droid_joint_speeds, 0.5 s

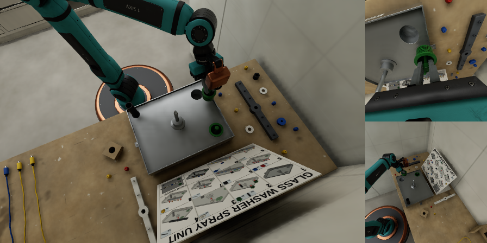R joints -56 -13 115 -20 63 56, 406 392 130, 39 5 -92, -11 99 0, 14. Camera 725 220 712, -36 6 -93, 29 95 -6

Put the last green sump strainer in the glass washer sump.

[-0.04, -0.11, 0.12, -0.01, 0.01, 0.04, 1.00]
